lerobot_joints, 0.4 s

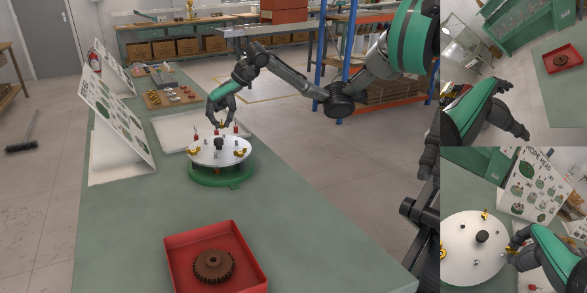R joints -5 37 45 117 27 -92 24, 366 -580 111, 0 0 -100, 69 -73 0, 10, tips 15 35 123, 23 60 125, 6 60 125, -10 43 56, -22 42 51. L joints 105 29 -78 115 65 -97 82, 460 0 264, 0 0 -100, -100 0 0, 96, tips 15 12 123, 21 -106 124, 4 -106 125, -13 -107 122, -28 -104 102. Torso joints 235. Camera 891 87 468, -54 -71 -46, -77 63 -6
{"right_j1.pos": -4.6, "right_j2.pos": 36.7, "right_j3.pos": 44.9, "right_j4.pos": 116.7, "right_j5.pos": 26.7, "right_j6.pos": -92.2, "right_j7.pos": 23.5, "right_grip.pos": 11, "right_thumb_x.pos": 15.5, "right_thumb_y.pos": 34.7, "right_thumb_z.pos": 123.5, "right_index_x.pos": 23.1, "right_index_y.pos": 60.0, "right_index_z.pos": 124.8, "right_middle_x.pos": 6.4, "right_middle_y.pos": 60.2, "right_middle_z.pos": 124.6, "right_ring_x.pos": -10.0, "right_ring_y.pos": 43.2, "right_ring_z.pos": 56.2, "right_little_x.pos": -21.8, "right_little_y.pos": 41.6, "right_little_z.pos": 50.6, "left_j1.pos": 104.9, "left_j2.pos": 28.7, "left_j3.pos": -78.4, "left_j4.pos": 114.9, "left_j5.pos": 64.8, "left_j6.pos": -97.5, "left_j7.pos": 82.0, "left_grip.pos": 100, "left_thumb_x.pos": 15.1, "left_thumb_y.pos": 12.0, "left_thumb_z.pos": 123.1, "left_index_x.pos": 21.1, "left_index_y.pos": -105.7, "left_index_z.pos": 124.2, "left_middle_x.pos": 4.0, "left_middle_y.pos": -106.3, "left_middle_z.pos": 125.3, "left_ring_x.pos": -12.5, "left_ring_y.pos": -106.8, "left_ring_z.pos": 121.6, "left_little_x.pos": -28.1, "left_little_y.pos": -104.4, "left_little_z.pos": 102.2, "t1.pos": 234.7}

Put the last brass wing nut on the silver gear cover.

{"right_j1.pos": -4.9, "right_j2.pos": 36.3, "right_j3.pos": 44.8, "right_j4.pos": 116.8, "right_j5.pos": 26.5, "right_j6.pos": -91.7, "right_j7.pos": 23.5, "right_grip.pos": 0, "right_thumb_x.pos": 16.0, "right_thumb_y.pos": 45.0, "right_thumb_z.pos": 120.2, "right_index_x.pos": 22.3, "right_index_y.pos": 55.7, "right_index_z.pos": 122.6, "right_middle_x.pos": 6.0, "right_middle_y.pos": 55.2, "right_middle_z.pos": 122.1, "right_ring_x.pos": -10.1, "right_ring_y.pos": 43.4, "right_ring_z.pos": 56.2, "right_little_x.pos": -21.2, "right_little_y.pos": 40.8, "right_little_z.pos": 51.0, "left_j1.pos": 104.8, "left_j2.pos": 28.7, "left_j3.pos": -78.4, "left_j4.pos": 115.0, "left_j5.pos": 64.8, "left_j6.pos": -97.5, "left_j7.pos": 81.9, "left_grip.pos": 100, "left_thumb_x.pos": 15.1, "left_thumb_y.pos": 12.0, "left_thumb_z.pos": 123.1, "left_index_x.pos": 21.1, "left_index_y.pos": -105.7, "left_index_z.pos": 124.2, "left_middle_x.pos": 4.0, "left_middle_y.pos": -106.3, "left_middle_z.pos": 125.3, "left_ring_x.pos": -12.5, "left_ring_y.pos": -106.9, "left_ring_z.pos": 121.6, "left_little_x.pos": -28.1, "left_little_y.pos": -104.4, "left_little_z.pos": 102.2, "t1.pos": 234.7}
